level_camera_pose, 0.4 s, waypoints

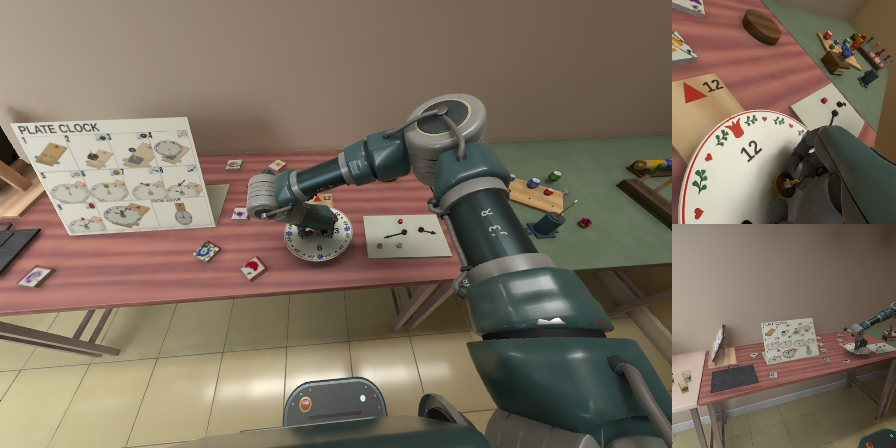R -49 510 368, -1 100 0, 92 1 40, 17, tips 17 25 106, 17 70 108, 7 43 74, -10 40 66, -22 39 60. Base. Head -5 52. Camera 543, 0 79 62, 100 0 0
R488627342499600500592501540017t500500500i500500500m500500500r500500500l500500500 B500500500 E500500

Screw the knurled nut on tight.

R488628342499600500551501586010t501505500i500495500m500500499r500499499l501500499
